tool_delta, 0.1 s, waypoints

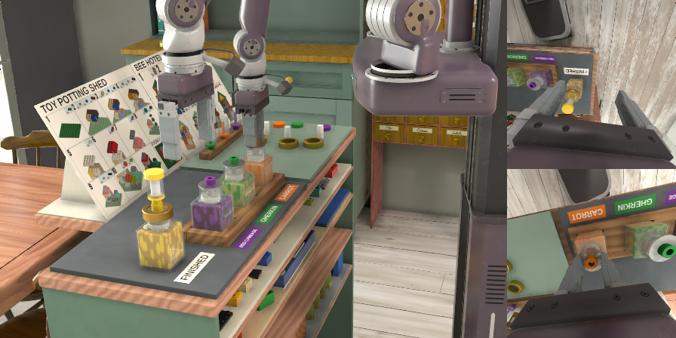R -21 534 1590, 1 100 0, -36 1 -93, 34. L -123 380 1128, -1 100 0, -48 0 -88, 94. Base. Camera 1534, -2 36 93, 100 4 0

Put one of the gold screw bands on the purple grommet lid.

R500500490499500500500 L500500500 B500500500
